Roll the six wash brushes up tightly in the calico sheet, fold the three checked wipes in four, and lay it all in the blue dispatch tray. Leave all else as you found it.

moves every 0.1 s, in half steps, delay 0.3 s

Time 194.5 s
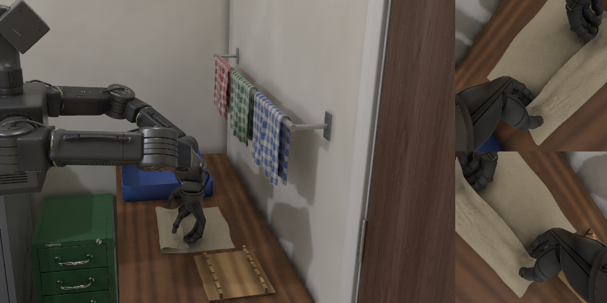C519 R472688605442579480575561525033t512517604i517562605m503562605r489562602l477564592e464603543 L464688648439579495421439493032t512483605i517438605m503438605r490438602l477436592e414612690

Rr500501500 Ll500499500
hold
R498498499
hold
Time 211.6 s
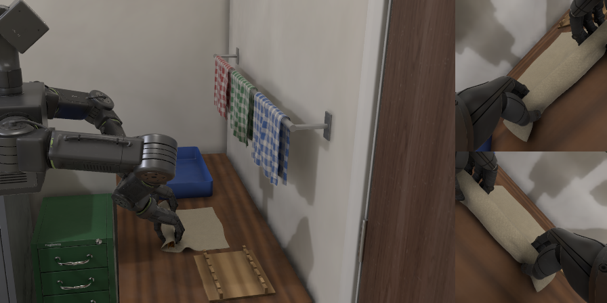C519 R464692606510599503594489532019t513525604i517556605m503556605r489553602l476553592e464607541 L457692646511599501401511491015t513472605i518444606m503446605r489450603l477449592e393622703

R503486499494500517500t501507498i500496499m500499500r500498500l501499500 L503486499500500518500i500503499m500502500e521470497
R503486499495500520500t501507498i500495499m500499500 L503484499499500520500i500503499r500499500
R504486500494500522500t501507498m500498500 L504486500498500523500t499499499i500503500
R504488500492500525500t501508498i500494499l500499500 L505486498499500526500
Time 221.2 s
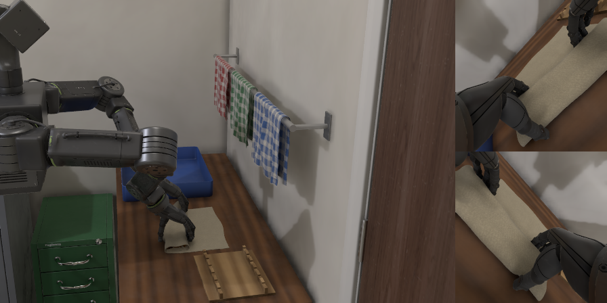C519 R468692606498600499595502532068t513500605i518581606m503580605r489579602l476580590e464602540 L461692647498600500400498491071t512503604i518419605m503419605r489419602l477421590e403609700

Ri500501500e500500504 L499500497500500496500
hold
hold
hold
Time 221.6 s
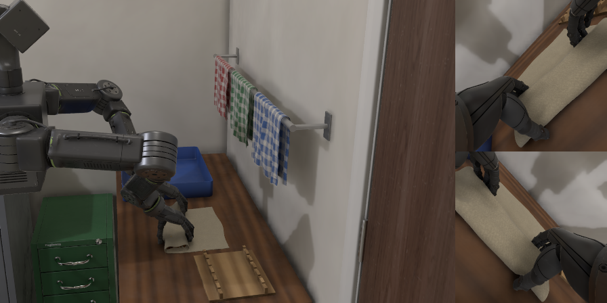C519 R467693606505600502595495532070t512498605i518580605m503581605r489580602l476581589e464605540 L460692647505600501400505491071t512503604i518419605m503419605r489419602l477421590e401612701

hold
L498500499500502500500
R497498496t500502500i500498500m500498500r500498500l500501500 L496500498t500497500i500502500m501502500r500502500l499499500
Rt500503500i500499500r500495500l500496502 Lt500495501r500506500l500502501
R495498497t500508501i500496501m500497501r500495500l501495502 L495498497t500498500m500502500r500502500l500501500
R493498497501500498500t500502500i500497500m500497501r500498500l500498501 L493498497t500498500r500504500l500502501
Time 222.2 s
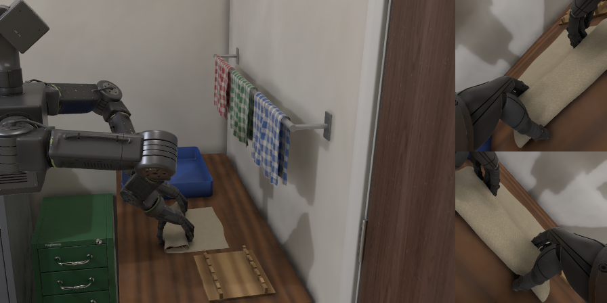C519 R467693606505600502595495532071t512498605i518581606m503581605r489581602l476582589e464605541 L461692646506600500401506491071t512503604i518419605m503419605r489419602l477421590e400613701

R492498498t500502500i500498500m500499500r500497500l500497501 L493498497t500491500i500504500m500502500r500503500l500502501
R492498498t500498499i500501499m500498499r500499500l500498501 L493500497t501483500i500509501m500505500r500504500
R493498497t500502500i500497500m500496500r500497500l500497501 L492500498501500498500t501482499i500511501m500506500r500503500l500502500
R493500497501500498500i500496500m500495500 L492500498t501485498i500510500m500507500r500505500l500504500
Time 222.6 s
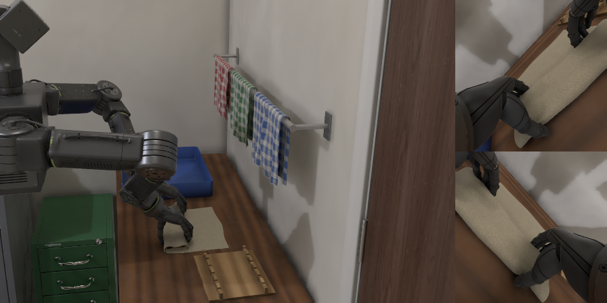C519 R467692606505600502595495532062t513503605i518577606m503578606r489576602l477578591e464605541 L460692646506600500400506492065t513499605i518421605m503421605r489423602l477424591e400613701

R493500497t500504500i500495500m500495500r500496500l500497500 L492498498t500487497i500511498m500509499r500508500l500507500
R493500497i500496500 L493498497t500493498m500508499r500509500l500508500
R492498498i500496500m500496500r500496500l500496500 L493498497t500496499i500508499r500507500l499505500
R492498498501500498500t500503500i500495500 L493500497501500498500t500501500i500504500m500501500r500502500l500502500
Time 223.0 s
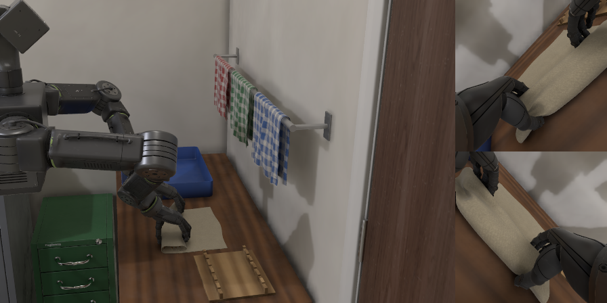C519 R466692606506600502595494532058t513504605i518575606m503574605r489573602l477575592e464605541 L459693646506600500401506492040t514482604i518430606m503428605r489428602l477427592e400613702

R492498498t500503500 L492500498t499508502i500497501m500498501r500497500l500498500
Rt500501500i500500499 Lt499512502i500495501m500497501r500495500l500495500
Rt500507500i500497500m500497500r500495500l500495500 Li500495500
Rt501514498i500493499m500495499r500494500l500494500 Lt500506500i500498500
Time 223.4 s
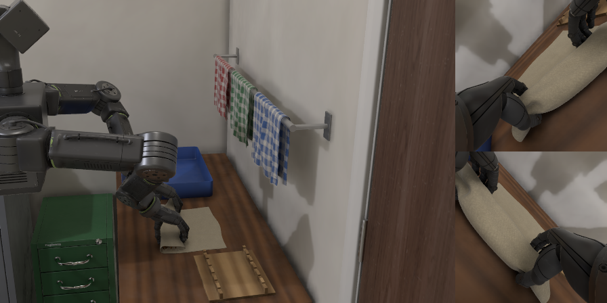C519 R465692606506600502594493532051t513507605i518570605m503569605r489569602l477571592e464606541 L458692646507600501401507492029t513477603i518437605m503435604r489437602l477434592e399613702

Rt501518497i500490499m500494499 Lt500504500m500499500
Rt501512498i500491499m500494499r500494500l500495500 Lt500503500
Rt500505500i500494500m500495500r500494500l500494500 Lt500503500
Rt499500500m500496500r500494500l500494500
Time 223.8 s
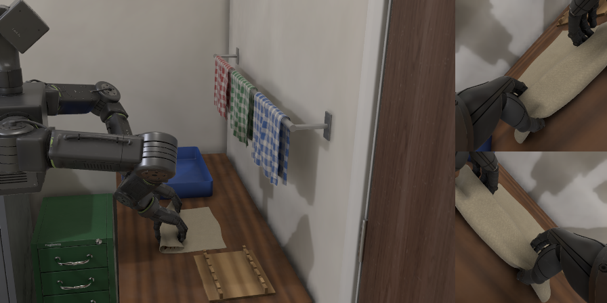C519 R464692606507600503594493532040t513514605i518566605m503566605r489565602l477566592e464606541 L458692646507600501401507492043t512488605i518432605m503432605r489432602l477430592e399614702

Rt500499500r500496500l500495500
Rr500496500
Rt500499500
Ri500499500 Lt500500499
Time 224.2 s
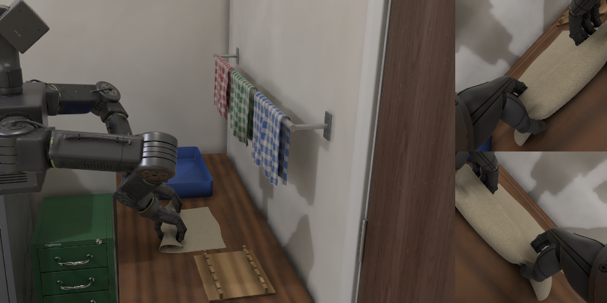C519 R464692606507600503594492532027t513521604i518562605m503560604r489558602l477559592e464606541 L458692646507600501401507492046t512491605i518431606m503432605r489432602l477430592e399614702

Rt499499500l500499500
Rm500500501
Lt500499500
Lt500499501
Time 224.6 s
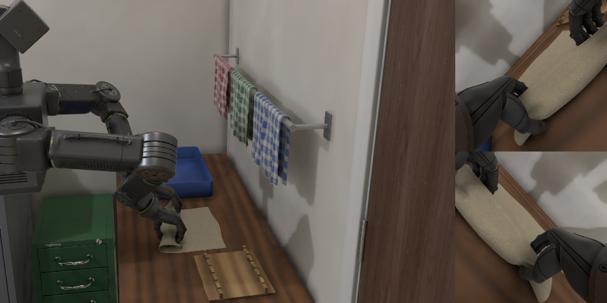C519 R464692606507600503594492532028t513519604i518560605m503559604r489554602l477557592e464606541 L458693646507600501401507492047t512491604i518432606m503432605r489432602l477430592e399614702

hold
hold
Rt500500501
hold
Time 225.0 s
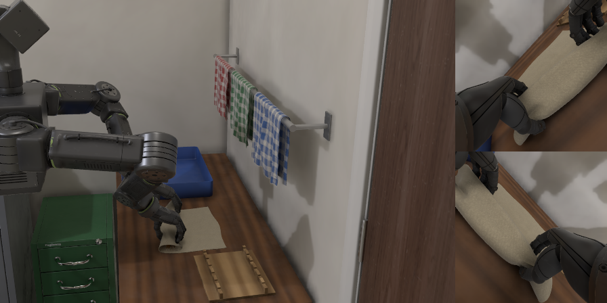C519 R464692606507600503594493532029t513518604i518560605m503559605r489554602l477556592e464606541 L458693646507600501401507492046t513490604i518432606m503432605r489432602l477430592e399614702

Rm500499500 Lt500499500
Ri500499500r500499500l500499500
Lt500501500i500498500m500498500r500498500l500498500
Rt500497500i500503501m500504500r500506500l500505501 L499498497t500502500
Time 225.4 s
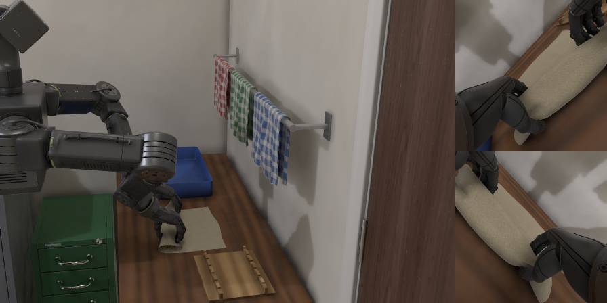C519 R464692606507600503594493532030t513517605i518560605m503559605r489554602l477556592e464606541 L458692646507600501401507492046t513490605i518432606m503432605r489432602l477430592e399614702

Rt500498500r500509500l500508500 Lt500504500i500496500m500496500r500496500l501498500e505494498
R501498498499500502500t500492500i500509500m500510500r500512500l500512500 Lt500505500
Rt500499500i500502500m500503500r500506500l500507499 L501498498499500502500t500505500i500497500m500496500r500496500l501499500
Rt500495500i500506500m500507500r500508500l501507500 Lt500503500i500498500l500499500
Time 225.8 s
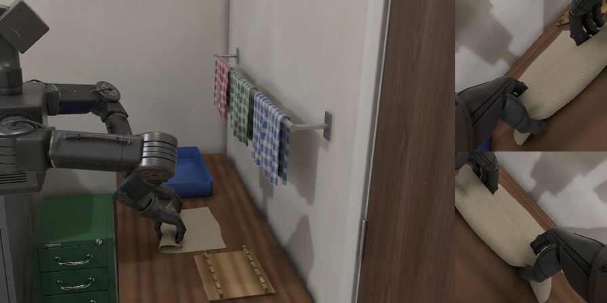C519 R464692606507600503594493532032t513516605i518561606m503560605r489557603l476558592e464606541 L458692646507600501401507492048t512491605i518430606m503430605r489430602l477428592e399614702

R501498498t500499500i500501500m500502500r500504500 L500496500t500503500i500496500m500496500r500496500l499495499
Rt500493500i500507500m500507500r500508500l500508500 L500496500
R500498500499500502500t500498500i500502500m500502500r500502500l500502500 Lt500504500i500496500m500496500r500496500l500495498
R500498500t500493500i500506500m500506500r500506499l500505499 L501496498l500498499
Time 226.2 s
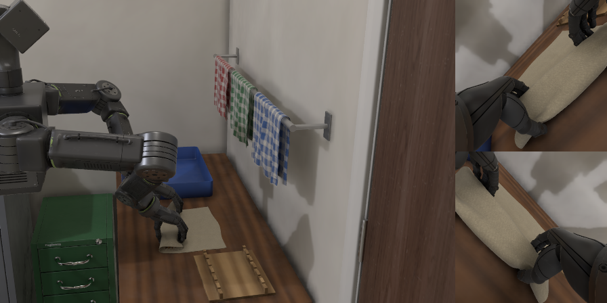C519 R465692606506600502595493532044t513511605i518568606m503568606r489567603l477569592e464605541 L458692646506600500401506492057t512496605i518426606m503426605r489426602l477426592e399613702

R500496500t500496500i500503500m500503500r500503499l500502500 L501496498t500504500i500496500m500496500r500496500l500497499
R501494498t500492500i500508500m500508500r500508500l500506498 L501494498499500502500
R501490498499500502500l500505498 L501490498
R501484498i500504499 L501484498
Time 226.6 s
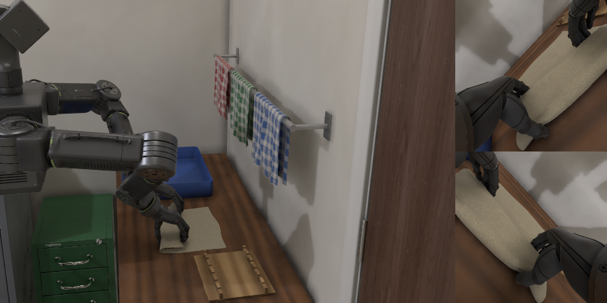C519 R465692606505600502595494532055t513506605i518573606m503573606r489573602l477575592e464605541 L458692646506600500401506492066t512500605i518422606m503422605r489421602l477422591e399612702

R503480499498500504500 L501480498501500503500
R502474501e502476496 L502474501500500504500t500501500i500499500
R504472502498500504500e501472498 L503472499t500496501i500501500m500502500r500505500l500504502e502482501
R504470500500500504500e500470496 L504468500500500504500t501490501i499504501m500503500e504472502
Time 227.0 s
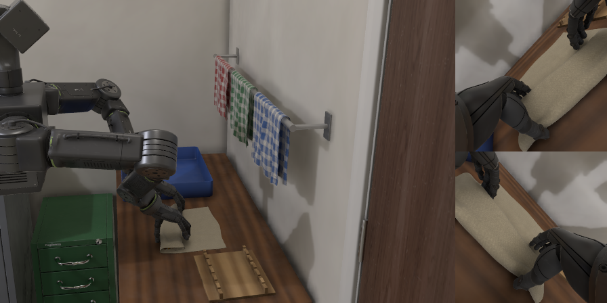C519 R465691606505600501595495532068t513499605i518579605m503580606r489580602l477580590e464604540 L458690646505600500400505492070t512502605i518419606m503419605r489419602l476419589e400612702

R508468502499500506500t500499500i500498501r500498500l500499501 L507470499500500504500t500501500i499500500m500501500r501500500l501500500
R513468502497500505500t500505501i500496501m500499500r500499500 L513468500499500506500t500502500i500499500m500501500r500501500l501500500
R516468503497500505500t500502500i500498500m500498500r500498500 L517470502500500509500t500497500i500502500m500502500r500499500l500499500
R518472504497500505500t500502500i500499500m500499500r500499500 L520470501t500500499i500501499m500501500
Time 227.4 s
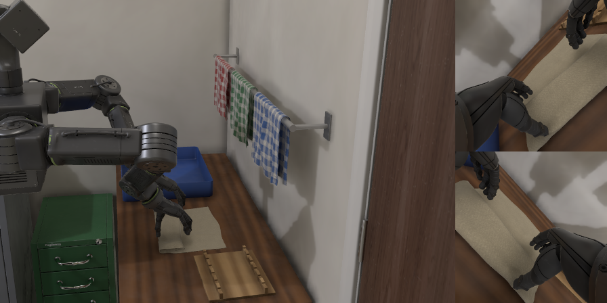C519 R466686606502600501595498532068t513499605i518580605m503580606r489580602l477580590e464600540 L459686646503600500400503492063t513497606i518421606m503421605r489423602l476422591e400608702

R517474506499500506500t500508500i500496500m500498500 L518474500499500506500t500500499i500502499
R513482504t500499500i500501500m500499500 L513482500t500498500i500501500m500502500
R508488502498500504500t500502500i500498500m500498500 L509486500t500501500m501500500
Rt500496499i500503500m500500499 L503492499501500503500m500499500
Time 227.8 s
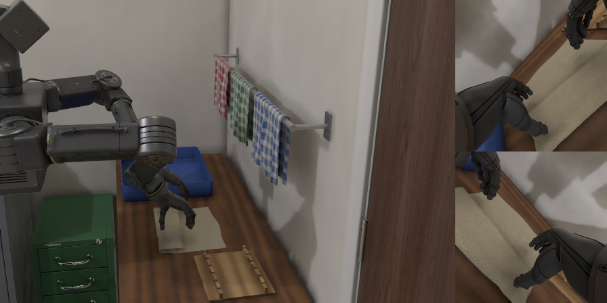C519 R469681607499600499595501532063t513502605i518577606m503578606r489578602l477579590e464596538 L462681646499600500400499492063t513498605i517422606m503422605r490422602l477422591e401604702

L501496498m500499500
Rm500501500
hold
hold
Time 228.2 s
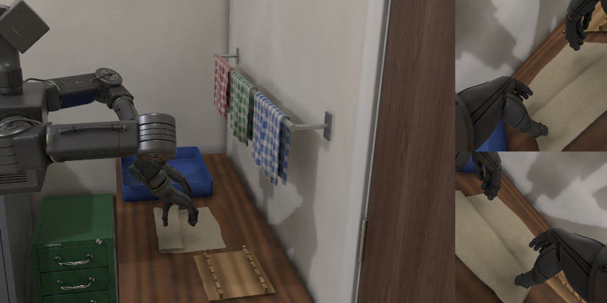C519 R470680607497600498595504532061t513503605i518576606m503577605r489578602l477579590e464594538 L463679647497600499400497492063t513498605i517423606m504422605r490422602l477422591e402602701

R498500499 L498502499
R498504499t500501500i500499500m500498500r500499500l500499500 L497504496t500499500m500501500r500501500l500501500
R499510502501500498500t500504500i499500500m500499500 L498512495499500497500t500498500i500499500l500501500
R499518502502500496500t500510500i500497500m500498500r500498500l500498501 L500518491t500493500i500502500m500503500r500502500
R501524503t500501500l500499501 L501526489500500496500t500498500m500502500r500502500
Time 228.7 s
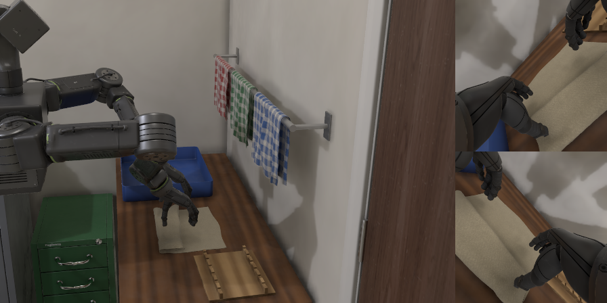C519 R470680607497600498595504532064t513501604i518578606m503578605r489578602l477579590e464594538 L464680646496600500400496492064t513499605i517423606m503422605r490422602l477422591e402602701

R499528502502500496500t500504500i500498500m500497500r500497500l500498501 L502528487500500496500t500498500i500501500r500503500l499499500
R498528504504500497500t500498500i500498500 L500530487500500496500t500501500m500502500r500502500
R498526504e501518512 L501528489500500496500t500500499i500499500m500501500e515516487
R499522502502500496500t500498500 L500524491t500493500i500503500m500502500e511514490
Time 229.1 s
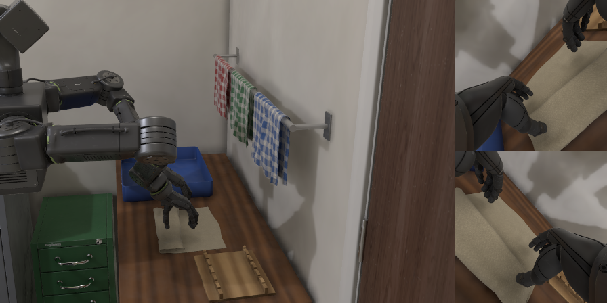C519 R471683608498600499595502532056t513507605i518575606m503576605r489576602l477577591e464596539 L464683645498600499400498492058t513495605i517424606m504425605r490424602l478426592e403604700

R501518503 L500518496t501485499i500507500m500504500
R500514500 L499514497501500498500t500502500i500502499m500501500
R500510500 L499512497m500499500
R499508497 L499510497
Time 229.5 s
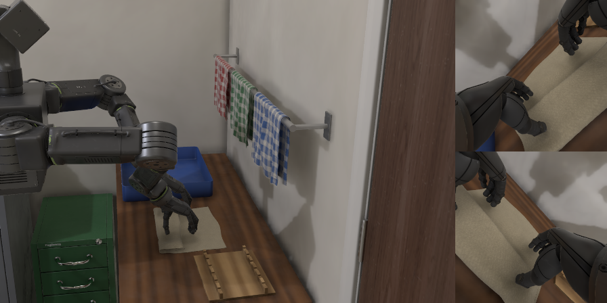C519 R471687609500600500595500532056t513506605i518573606m503574605r489574602l477576591e464599540 L464687644500600499400500492053t513491605i517426606m504427605r490426602l477425592e405607699

R499508497 L499508497
hold
R500504500 L498502499
hold
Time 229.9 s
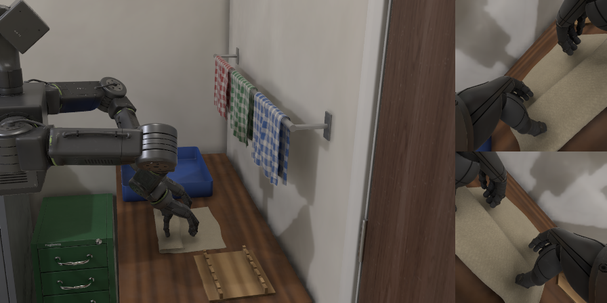C519 R471689609500600500595500532056t513505605i518573606m503574605r489574602l477576591e464601541 L464690644500600499400500492055t513494605i517427605m504427605r490426602l477425592e405609698

hold
R498498499 L498500499
hold
hold
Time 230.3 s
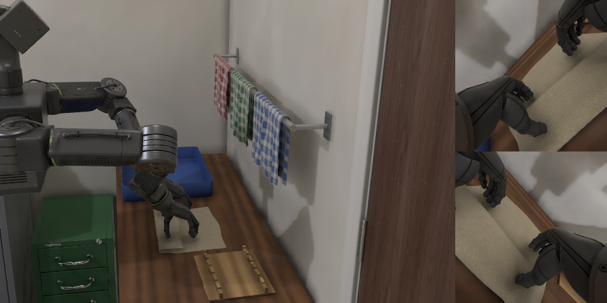C519 R471690609500600500595500532056t513505605i518573606m503574605r489574602l477576591e464602541 L464690644501600500400501492056t513495605i517427605m504427605r490426602l477425592e405610698

hold
L500500500
hold
R501500498 L500502500
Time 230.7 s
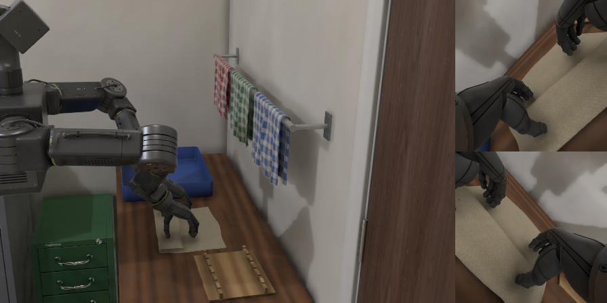C519 R471690609500600500595500532056t513505605i518573606m503574605r489574602l477576591e464602541 L464690644501600500400501492056t513495605i517427605m504427605r490426602l477425592e405610698

R503500499 L503502499502500501500
R507500499 L504502500
R509500500 L509502500
R511498501502500501500 L511500501
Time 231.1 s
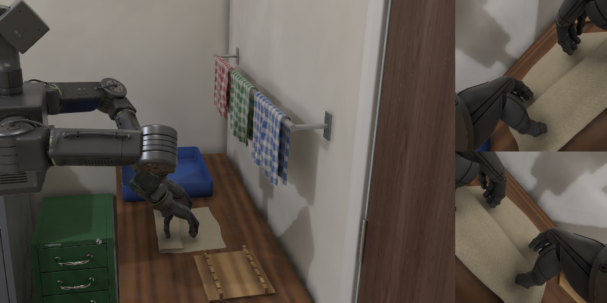C519 R471690609500600500595500532056t513505605i518573606m503574605r489574602l477576591e464602541 L465691644501600500400500492056t513495605i517427605m504427605r490426602l477425592e405610698

R513498502e500512491 L513500502
R513498502e501514485 L513500502
R513500502e501516485 L513498502
R513500502e500514491 L513498502
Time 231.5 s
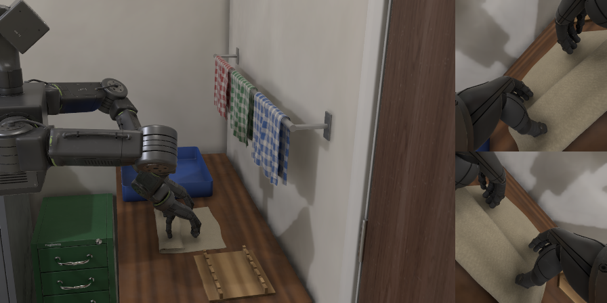C519 R473690609500600500595500532056t512505605i518573606m503574605r489574602l477576591e464602541 L466691644500600500400500492056t513495605i517427605m504427605r490426602l477425592e406610697

R511500501 L513498502
R508498502 Lt500499500
R504498500 L504500500
hold
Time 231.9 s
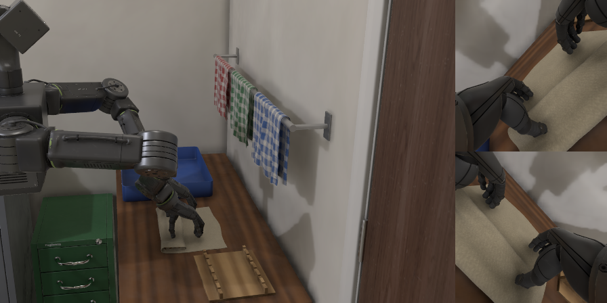C519 R475690610500600501595500532056t513505605i518573606m503574605r489574602l477576591e464604539 L468691645500600500400500492056t513496605i517427605m504427605r490426602l477425592e407610697

hold
hold
hold
hold
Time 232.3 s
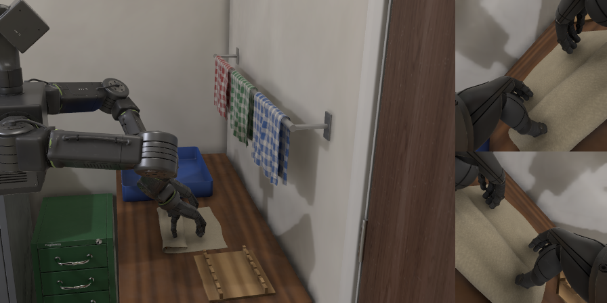C519 R476690610500600501595500532056t512505605i518573606m503574605r489574602l477576591e464604539 L470691645500600500400500492056t513495604i517427605m504427605r490426602l477425592e407610696

hold
hold
hold
hold
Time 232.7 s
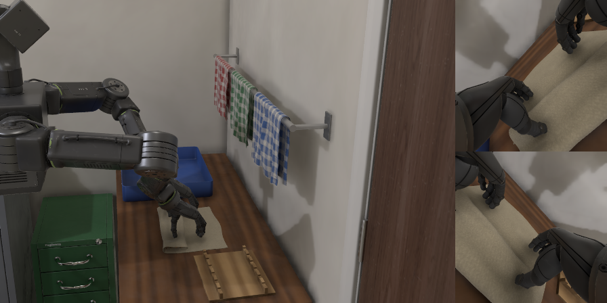C519 R476690610500600501595500532056t513505605i518573606m503574605r489574602l477576591e464604539 L470691645500600500400500492056t513495604i517427605m504427605r490426602l477425592e407610696

R500500500 L500498500
R502500501 L503498499
R504500500 L506498501
R508498502 L509498500
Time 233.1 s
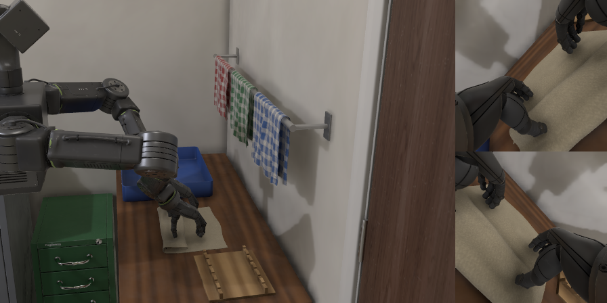C519 R476690610500600501595500532056t513505605i518573606m503574605r489574602l477576591e464604539 L470691645500600500400500492056t513495604i517427605m504427605r490426602l477425592e407610696

R513500502 L513498502
R514500502 L514498502
R514500502498498499500 L516498503
R514498502 L517498502
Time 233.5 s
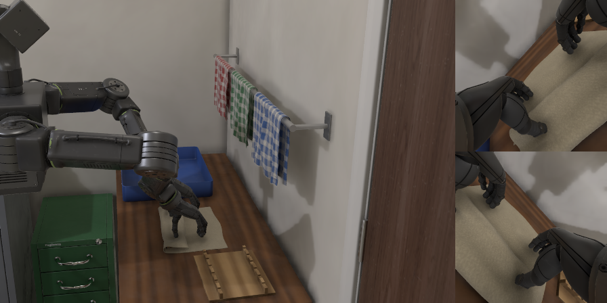C519 R477690610500600501595500532056t512505605i518573606m503574605r489574602l477576591e464604539 L471691645500600500400500492056t513495604i517427605m504427605r490426602l477425592e408609696

R514496502 L515496501500500500500
R513496502500500500500t500502500i500499500m500498500r500498500l500498500 L515494501t500498500i500502500m500502500r500502500l500502500
R513492502499500502500t500503500i500500499m500499500r500495500l500495500 L513488502499500502500t500495500i500504500m500501500r500507500l500506500
R511488501498500504500t500509500i500497500m500498500r500495500l500495500 L510484503500500504500t500498500m500502500r500502500l500501500
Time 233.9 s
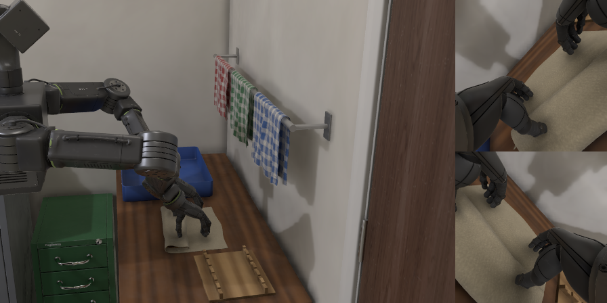C519 R480690611500600500594500533056t513505605i518573606m503574605r489574602l477576591e464604539 L474691646500600500400500492056t513495604i517427605m504427605r490426602l477425592e409609695

R509484500498500504500t500503500i500497500m500497500r500498500l500499500 L508480502t500497500r500505500l500504500
R507484499500500504500t500503500m500498500r500496500l500497500 L510480503500500504500t500492499i500505500m500504499r500505500l500504500e510478494
R509488500499500506500t500508499i500494499m500496499r500495500l500496500 L512482503500500504500t500497500i500502500m500504500r500502500l500502500
R509492500t500503500i500496500m500496500r500497500l500497500 L513486504499500506500t500495500i500503500m500502500r500504500l500503500
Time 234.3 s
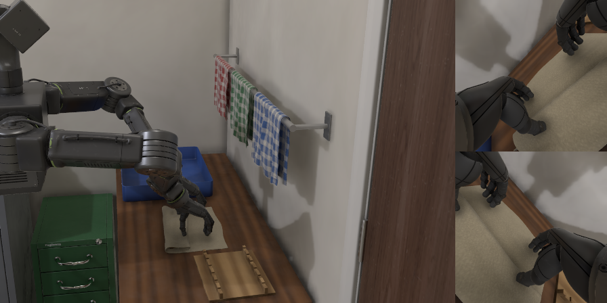C519 R482689611499600499594502533049t513510605i518572605m503572605r489570602l477571592e464604540 L476689646498600500400498492050t513492605i517430605m504428605r490430602l477428592e410608695

R511496501497500505500t500503500i500498500m500498500 L516492503499500506500t500500501m500501500r500501500l500500499
R511498501497500505500t501507499i500496500m500497500r500498500l500498500 L520496505499500506500t500498500r500502500l500502500
R511502501497500505500t500501500i500497500m500496500e501492512 L519500507499500506500t500492499i500504500m500503500
R512504499499500506500t500503500i500497500m500498500r500497500l500497500e500494509 L517502506499500506500t500497500m500505501r500502500l500503500
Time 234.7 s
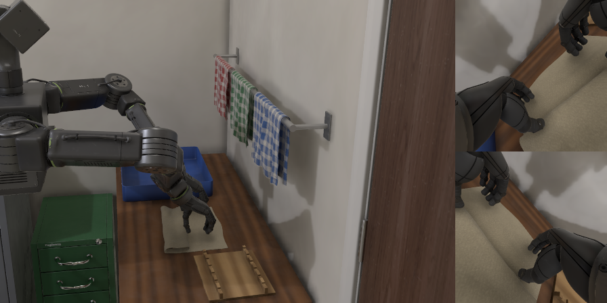C519 R484687611496600499594505533040t513515604i518566605m503567605r489566602l477567592e464602539 L478687647495600500400495492042t513487604i517433605m504432605r490435602l477433592e411605694

R509506500497500505500t499498500m500499500e499502506 L513508504499500506500m500505500r500502500
R507510499497500505500t500501500r500497500l500497500e499506506 L509510504t500499500m499500500r500503500l500503500
R504512500t500506499i500496500m500498500l500498500 L507514503500500504500t500492499i500504500m500501500
R503512499500500504500t500500501i500498500m500496500 L504514502500500504500t500499500i501500500
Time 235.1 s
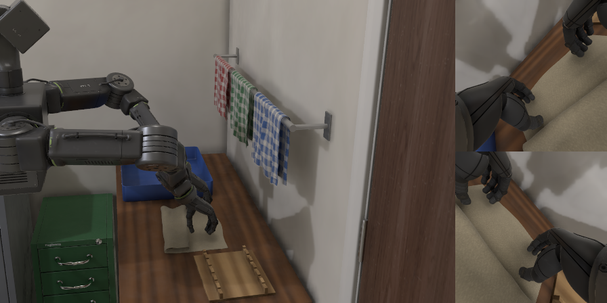C519 R486688611492600497594508533033t513518604i518563605m503564605r489563602l477565592e464601540 L481687648492600499401492492034t513482604i517437605m504435605r490436602l477435592e413604692

R501510498t500504500i500497500m500498500 L502512501t500494499i500503500m500504500
Rt500497500i500501500m500498500 L500506500501500503500t500503500i500500501m500503500
R499502497499502502500t500498500i500501500
Ri500501500 L498500499i500499500
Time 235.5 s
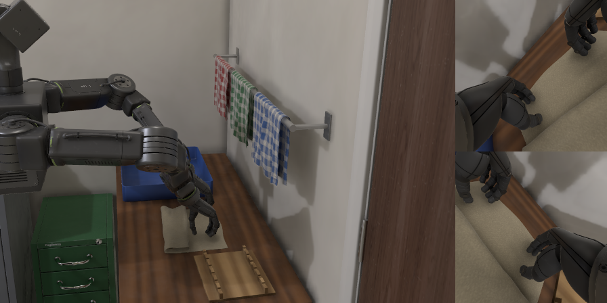C519 R487690612489599496594511533028t513520604i517560605m503562605r489561602l477563592e464602541 L482690649488599499401488492028t513479604i518439605m503438605r490439602l476437592e415605690

hold
hold
hold
R498502499 L498502499
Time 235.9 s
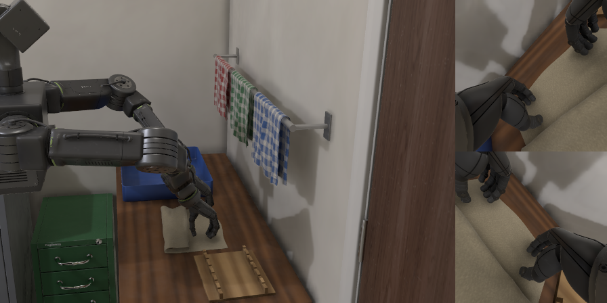C519 R487690611488599496594512532030t513518604i518561605m503561605r489561602l477563592e464603541 L483690649488599499401488492029t513481604i517439606m503440605r490439602l476437592e415605690

R498504499501498498500 L498504499
R498506499 L498506499499500497500
R496506498502500496500 L498506499
R496508498 L496508498
R496508498t500498500i500501500m500502500r500502500l500502500 L496508498501500498500t500502500i500499500m500498500r500499500l500498500
R496506498501500498500 L496504498502500496500
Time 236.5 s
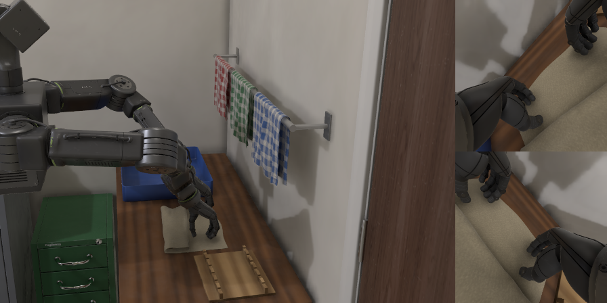C519 R487691611489599496594512533030t513518604i518561605m503561605r489561602l477563592e464603542 L483691649488599499401488492030t513481604i518439605m503440605r490439602l476437592e415605690

R495502497t500497500i500503500m500503500r500503500l500503500 L495502497t500503501i500497500m500497500r500497500l500497500
R493500497501500498500 L494500499
R493498497501500498500t500497500i500503500m500502500r500503500l500502500 L494500499499500497500t500503500i500497500m500498500r500497500l500498500
R493498497m500502500l500502500 L494498499i500497500m500497500l500498500
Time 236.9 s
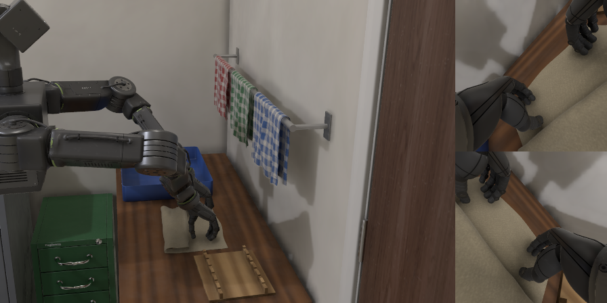C519 R487692611490599497594510532032t512517604i518562605m503562605r489562602l477564592e464604542 L482692649489599499401489492032t513483604i518438605m503438605r490438602l476436592e415607690

R493498497501500498500t500497500i500502500m500502500r500502500l500502500 L492498498
Ri500502500m500502500r500502500l500502500 L492498498501500498500t500503500i500496500m500496500r500498500l501497500
R493500497502500496500t500498500i500502500m500502500r500502500l500502500 L492500498r500497500
Rt500497500i500503500m500503500r500503500l500503500 L492500498501498498500t500503500r500497500l500497500
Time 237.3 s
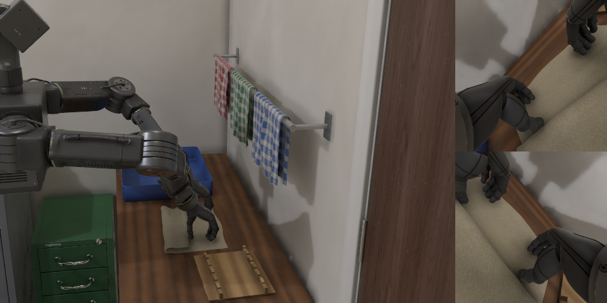C519 R486692611491600497594509532039t512514604i518565605m503565605r489565602l477567592e464605541 L482692649491600499401491492038t512486604i518435605m503435605r490435602l476433592e414607691

R493500497 L494500499501500498500t500503500m500498500r500497500
R495498497t500497500i500503500m500503500r500503500l500503500 L494500499501500498500t500503500i500498500m500497500r500497500l500498500
R493498497501500498500 L495498497499500497500l500498500
Rt500497500i500503500m500503500r500503500l500502500 L492498498t500503500i500497500m500496500r500497500l500497500
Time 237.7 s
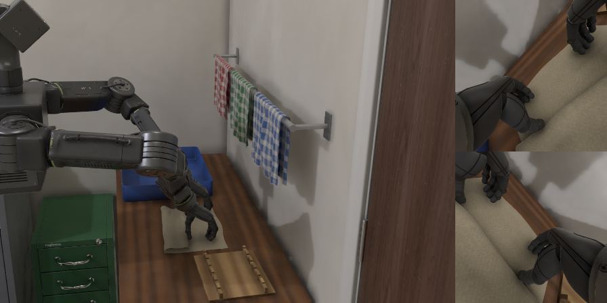C519 R485692611492600498594508532043t512512604i518567605m503567605r489568602l477570592e464605540 L481692648492600499401492491044t512488604i518432605m503432605r490432602l477430592e413607691

R493498497 Lm500496500r500498500l500498500
Rt500496500i500503500m500503500r500503500l501500500 L492500498501500498500t500504500i500497500r500497500l501499500
R493500497l500502500 Ll500499500
R495500497499500497500t500496500i500503500m500503500r500503500l501501500 L493500497t500504500i500497500m500498500r500497500l500497499
